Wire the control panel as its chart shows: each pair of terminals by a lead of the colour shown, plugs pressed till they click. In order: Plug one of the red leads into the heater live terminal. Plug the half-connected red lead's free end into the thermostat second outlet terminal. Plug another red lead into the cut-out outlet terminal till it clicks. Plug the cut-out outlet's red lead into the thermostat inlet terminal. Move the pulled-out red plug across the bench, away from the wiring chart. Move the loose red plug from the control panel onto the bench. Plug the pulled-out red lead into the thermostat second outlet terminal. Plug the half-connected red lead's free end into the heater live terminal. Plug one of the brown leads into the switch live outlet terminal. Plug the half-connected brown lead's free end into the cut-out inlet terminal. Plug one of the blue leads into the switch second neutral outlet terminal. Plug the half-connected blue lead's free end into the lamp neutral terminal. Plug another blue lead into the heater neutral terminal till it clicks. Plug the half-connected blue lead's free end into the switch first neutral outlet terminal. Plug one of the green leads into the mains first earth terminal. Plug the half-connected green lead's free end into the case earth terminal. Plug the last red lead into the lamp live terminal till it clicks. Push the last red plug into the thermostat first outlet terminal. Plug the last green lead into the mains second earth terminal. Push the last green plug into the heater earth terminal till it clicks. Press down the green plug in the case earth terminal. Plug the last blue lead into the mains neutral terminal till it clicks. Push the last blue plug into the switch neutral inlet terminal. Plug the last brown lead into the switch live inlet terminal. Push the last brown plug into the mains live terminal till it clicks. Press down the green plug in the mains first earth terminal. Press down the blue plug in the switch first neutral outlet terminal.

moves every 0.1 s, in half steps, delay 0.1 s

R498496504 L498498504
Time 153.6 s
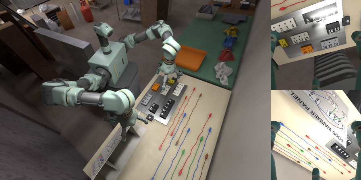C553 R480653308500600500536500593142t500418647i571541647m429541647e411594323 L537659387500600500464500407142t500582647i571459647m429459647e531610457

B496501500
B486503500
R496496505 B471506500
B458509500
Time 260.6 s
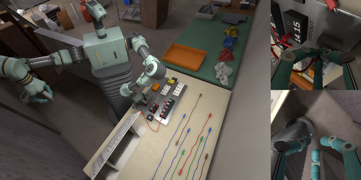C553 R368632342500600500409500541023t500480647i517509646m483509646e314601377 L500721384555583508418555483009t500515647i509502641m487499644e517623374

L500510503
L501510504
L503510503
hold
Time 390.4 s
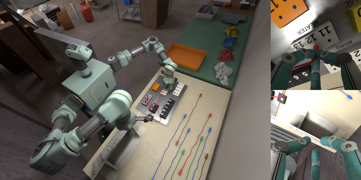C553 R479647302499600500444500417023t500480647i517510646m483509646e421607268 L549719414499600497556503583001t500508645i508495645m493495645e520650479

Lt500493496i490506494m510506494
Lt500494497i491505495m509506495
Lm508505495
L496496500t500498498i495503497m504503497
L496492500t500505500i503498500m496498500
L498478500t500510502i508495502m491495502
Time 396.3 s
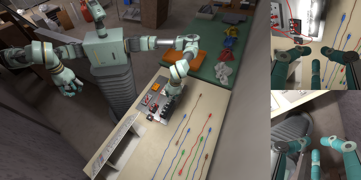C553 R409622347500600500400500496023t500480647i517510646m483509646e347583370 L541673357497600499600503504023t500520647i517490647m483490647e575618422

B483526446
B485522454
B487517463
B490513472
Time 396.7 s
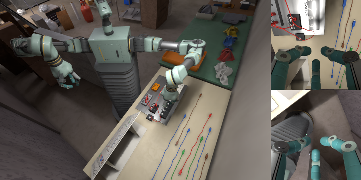C553 R403622360500600501401500512023t500480647i517510646m483509646e345583396 L534673349497600500599503488023t500520647i517490647m483490647e578618405

B493509481
B497505490
hold
hold
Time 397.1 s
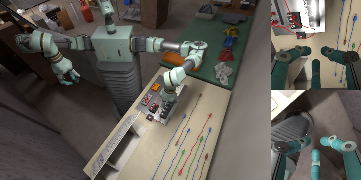C553 R402622364500600500401500516023t500480647i517510646m483509646e345583401 L532673348497600499599503484023t500520647i517490647m483490647e579618402

hold
hold
hold
L506506496498512495500t500498499i498501499m502501499
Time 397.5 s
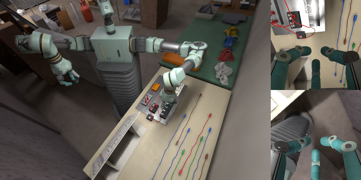C553 R401622363500600501401500516023t500480647i517510646m483509646e345583401 L532673347497600500599503484023t500520647i517490647m483490647e579618402

R498498504 L511518485497524488500t500495498i494503497m506504497
L515528476495534481500t500498499i497501499m503501499
L517532475494540478500t500496499i494503498m506503498
L520532474492544477500t500493497i492505496m508505496
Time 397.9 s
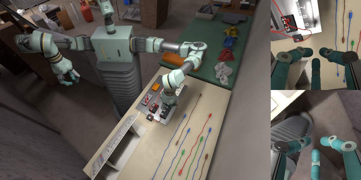C553 R402622363500600501401500516023t500480647i517510646m483509646e346583401 L535677344504600497595495470015t500516645i512492645m487492645e577618400

L522534474490546478500t500502501i503499501m497499501
L521532476488548477500i506497503m495497503
L521534476487546479500
L521532476485546479500
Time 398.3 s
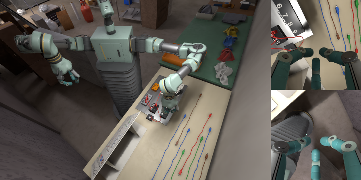C553 R402622363500600501401500516023t500480647i517510646m483509646e345583401 L538682340514599491585484450016t500517646i514492646m486492646e577618399

L522534474484546480500
L522534474484546482500
L522534474482546481500
L521534476481546483500
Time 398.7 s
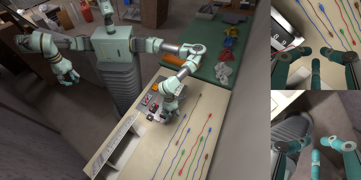C553 R402622363500600501401500516023t500480647i517510646m483509646e345583401 L542688335520595477566469431020t500518646i516491647m485491647e578621400

L523534477478546484500
L522536479479546487500
L522536479479546487500
L522538479479546489500
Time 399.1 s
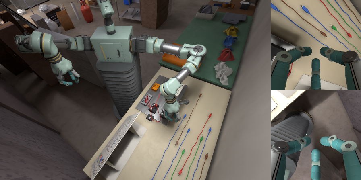C553 R402622363500600501401500516023t500480647i517510646m483509646e345583401 L546693331520591463547458422020t500518646i516491647m485491647e580624403

L522538479476548490500
L521538481475548492500
L521538481474548494500
L521538481474546495500
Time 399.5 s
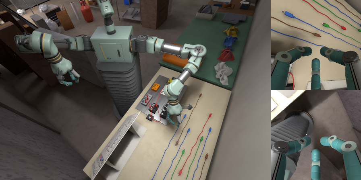C553 R402622363500600501401500516023t500480647i517510646m483509646e345583401 L549700326513583446520445419020t500518646i516491647m485491647e584629410

L521540481476546496500
L520540483475546498500
L520542483474546500500
L519542482473546502500
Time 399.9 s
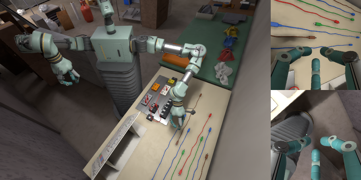C553 R402622363500600501401500516023t500480647i517510646m483509646e345583401 L552706322501577436502436423020t500518646i516491647m485491647e585632415

L518544484475546503500
L517544485476548505500
L516546487475548507500
L517546485475548507500
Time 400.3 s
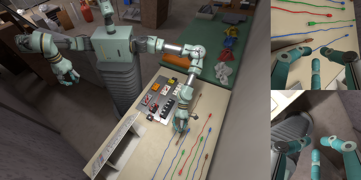C553 R402622363500600501401500516023t500480647i517510646m483509646e345583401 L555715319480566428483425436020t500518646i516491647m485491647e586635416

L517546485475546509500e479532457
L518544484476546510500e470536442
L518542484477544512500
L515538485481538509500
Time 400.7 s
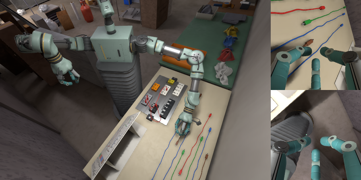C553 R402622363500600500401500516023t500480647i517510646m483509646e345583401 L558721316461557427474418450020t500518646i516491647m485491647e584639412

L511534489486528507500
L505522493
L501510498
hold
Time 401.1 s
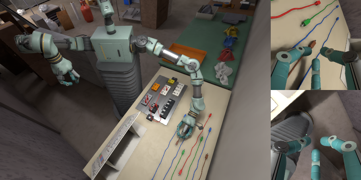C553 R402622363500600501401500516023t500480647i517510646m483509646e345583401 L559727314448550430471413460020t500518646i516491647m485491647e578647403

L497496503500502500500
hold
L499496502
hold
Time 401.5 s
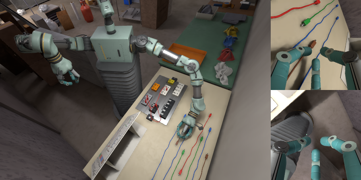C553 R402622363500600500401500516023t500480647i517510646m483509646e345583401 L559727314448550431471413460020t500518646i516491647m485491647e578647403

hold
hold
L492500494
L483506484501498498500
L473514471
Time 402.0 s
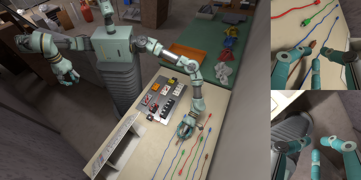C553 R402622363500600501401500516023t500480647i517510646m483509646e345583401 L559727314448550431471413460020t500518646i516491647m485491647e577647403

L468520463502496496500
L468526463
L474528469
L484526482501498498500
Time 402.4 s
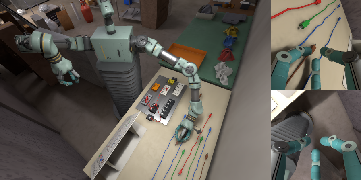C553 R402622363500600501401500516023t500480647i517510646m483509646e345583401 L555731308449551431470414459020t500518646i516491647m485491647e573651397

L490522492
L494514498
hold
hold
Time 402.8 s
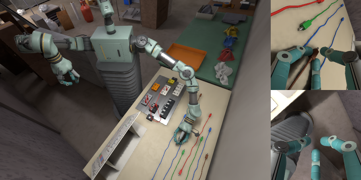C553 R402622363500600500401500516023t500480647i517510646m483509646e345583401 L554734306450551430470414459018t500518646i515494646m485492647e571654395

Li501496501
Li501495501m499497500
Li501494501m499496500
Lt500497500i484506491m500498500
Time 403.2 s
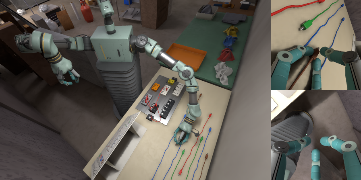C553 R402622363500600500401500516023t500480647i517510646m483509646e346583401 L554735306450552430470414458018t500518646i514494646m485493646e570654395

Lm515506493
Li485506492m516507491
Li485504491m516505492
Li482501490
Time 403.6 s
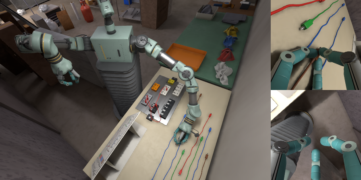C553 R402622363500600501401500516023t500480647i517510646m483509646e346583401 L553735305450552430470414458010t500515646i509501642m486497644e570654395

hold
hold
Li483500491
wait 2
Li483504489m518504490
hold
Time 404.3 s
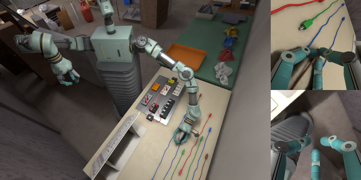C553 R402622363500600501401500516023t500480647i517510646m483509646e345583401 L553735305450551430470414458009t500515646i508501641m486498644e570654395

L498496504i483503489
hold
Li483501490m517503491
hold
Li483500490m517504491
hold
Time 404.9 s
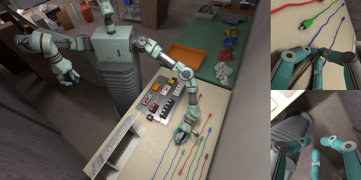C553 R402622363500600501401500516023t500480647i517510646m483509646e345583401 L553735306450551430470414458009t500515646i508503641m486498644e570654395

hold
L501482507
L506466516499502502500
L519456532
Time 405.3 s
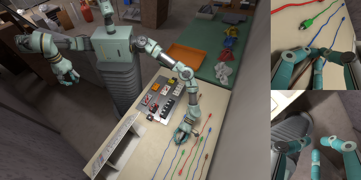C553 R402622363500600501401500516023t500480647i517510646m483509646e345583401 L553735306450551430470414458009t500515646i508503641m486498644e571653396

L529456545498502504500
L530462547497502503500
L524470541
L514480528
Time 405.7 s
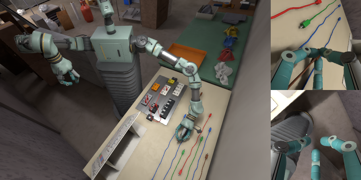C553 R402622363500600501401500516023t500480647i517510646m483509646e345583401 L558729312449550430471413459009t500515646i508503641m486498644e577648402

L507488514500502500500
hold
hold
hold
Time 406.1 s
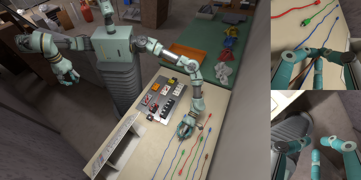C553 R402622363500600501401500516023t500480647i517510646m483509646e345583401 L559727314448550431471413460009t500515646i508503641m486498644e578647403

L497496503
L497488503
L497476503
L499456502
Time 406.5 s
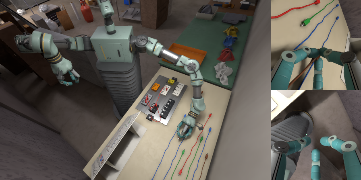C553 R402622363500600501401500516023t500480647i517510646m483509646e345583401 L559726314448550431471413460009t500515646i508503641m486498644e578646403

L499432502
L498410504
L498390504
L498388504
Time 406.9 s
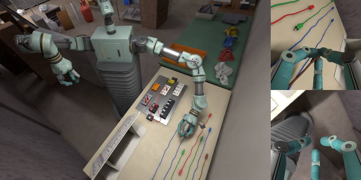C553 R402622363500600501401500516023t500480647i517510646m483509646e345583401 L559717314448550431470413460009t500515646i508503641m486498644e581641406

L498394504
L497412503
L497430503
L497452501
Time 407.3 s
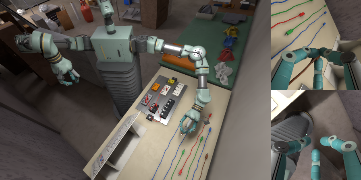C553 R402622363500600501401500516023t500480647i517510646m483509646e345583401 L559701314448550431470413460009t500515646i508503641m486498644e585633413

L499470502
hold
hold
hold
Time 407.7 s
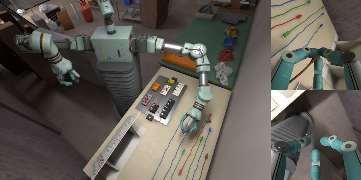C553 R402622363500600501401500516023t500480647i517510646m483509646e345583401 L559697314448550431471413460009t500515646i508503641m486498644e586630415

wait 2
B499500500
B490502502
B476506505
B464509508
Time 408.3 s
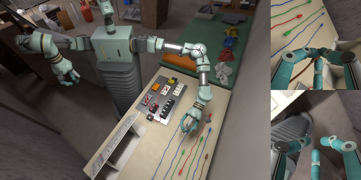C553 R402623364500600501401500515023t500480647i517510646m483509646e346583402 L560697315448550431470414459009t500515646i508503641m486498644e586630417

B460509508
B467507507
B482504504
hold
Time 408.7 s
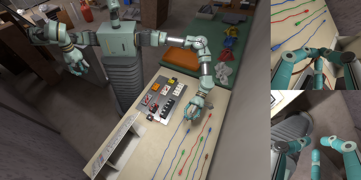C553 R412621382499600499401500513023t500480647i517510646m483509646e352582414 L571696335449549429472413460009t500515646i508503641m486498644e593630434

hold
hold
hold
hold
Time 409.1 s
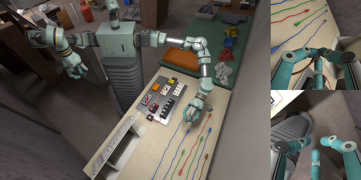C553 R409624375500600502401500514023t500480647i517510646m483509646e353583414 L568698330449551430471414459009t500515646i508503641m486498644e593630434

hold
hold
hold
hold
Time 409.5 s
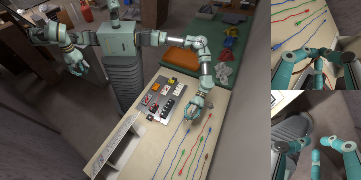C553 R411622379500600500401500513023t500480647i517510646m483509646e353583415 L570696334449549429472413459009t500515646i508503641m486498644e593630435

hold
hold
hold
hold
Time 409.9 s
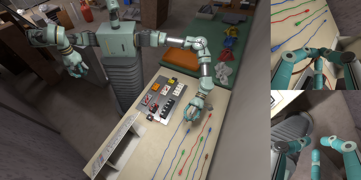C553 R410623377500600501401500513023t500480647i517510646m483509646e353583415 L569697332449550430471413459009t500515646i508503641m486498644e593630434

R498498505 L501488483494494493500
L504484458490488489500
L504478438488484483500
L507478435487482481500
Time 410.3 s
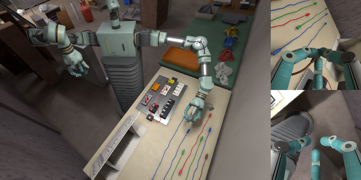C553 R410622378500600500401500513023t500480647i517510646m483509646e353583415 L570696329453549426470413461009t500515646i508503641m486498644e593630434

L509478441488482479500
L509480445489482480500
Re503500497 L510480449492482479500e482488461
L509480451494482480500e481488459
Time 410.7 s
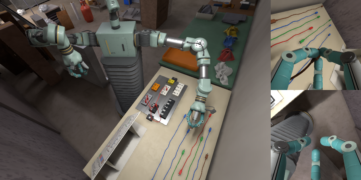C553 R410622378500600501401500513023t500480647i517510646m483509646e353583415 L572693318468549419464414463009t500515646i508503641m486498644e590629428

Re503500497 L510482454495480478500e481486461
L508486458496480479500
L508488462499482478500
L506490468501482478500
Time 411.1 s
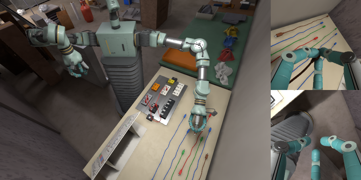C553 R410623378500600501401500513023t500480647i517510646m483509646e353583415 L574691310482550415458418461009t500515646i508503641m486498644e588627422

L508492473504484477500
L507494475505484478500e480494467
L505494478507484479500
L502496481510484478500
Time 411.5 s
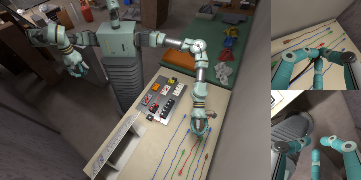C553 R410622378500600501401500513023t500480647i517510646m483509646e353583415 L576691305495553415453424455009t500515646i508503641m486498644e585626418

L499498487510484478500e478496466
L499500488512486479500e477496468
R498498504 L498502495514486480500e479502469
L496504498516488479500
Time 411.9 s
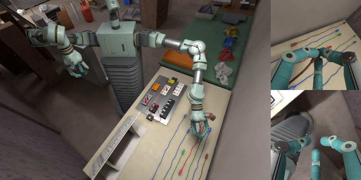C553 R410623378500600501401500513023t500480647i517510646m483509646e353583415 L577691303507557418449432448009t500515646i508503641m486498644e583625415

L495504502518488480500e477500468
L493506506520488480500
L490506508522488481500e477502472
L488506512523490482500e475498469
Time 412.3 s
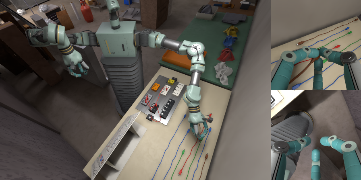C553 R410622378500600501401500513023t500480647i517510646m483509646e353583415 L577693303518564425446443438009t500515646i508503641m486498644e580625411

L484508517525492483500e473494468
L482508520527492484500e472490470
L480508524526492486500e471490467
L477506527528494486500e472492470
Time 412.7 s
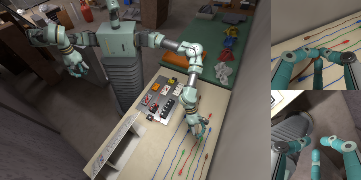C553 R410622378500600501401500513023t500480647i517510646m483509646e353583415 L575695306529572437444459428009t500515646i508503641m486498644e576623406

L475506531530494487500e470490469
L474508534533496486500
L472506538532496488500
L468506538534498489500
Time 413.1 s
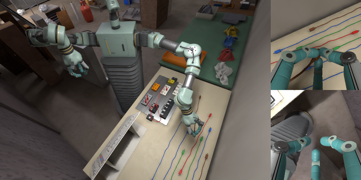C553 R410622378500600501401500513023t500480647i517510646m483509646e353583415 L572697310535578449444474422009t500515646i508503641m486498644e573622403

L466504542535498490500e467494470
L462504544537500490500
L461502548536500492500
L459502552537500495500e467492472
